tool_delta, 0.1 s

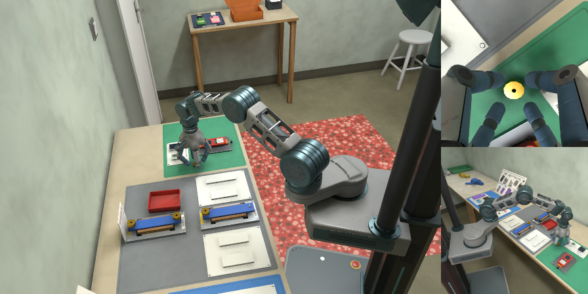R -181 970 1145, 0 100 0, -28 0 96, 45, tips 0 -32 158, 32 0 157, 0 32 157, -32 0 157. Base. Camera 1004, -5 62 78, 100 8 0

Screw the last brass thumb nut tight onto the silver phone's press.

R500500514500500500499i500500500m500500500r500500500 B500500500
